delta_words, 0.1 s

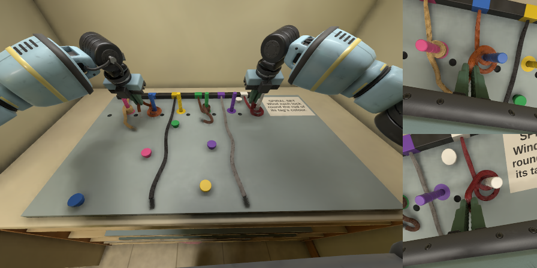R 207 301 468, 0 97 25, 100 -1 1, 6. L -250 302 458, 1 93 36, 100 1 -5, 6. Base. Head -3 47. Camera 1195, 0 73 68, 100 0 0

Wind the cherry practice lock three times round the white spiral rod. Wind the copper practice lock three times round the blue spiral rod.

R right 5 down 8 near 53 tipaway 0 close 6 L right 5 down 8 near 52 tipaway 0 close 6 B500500500 E500499
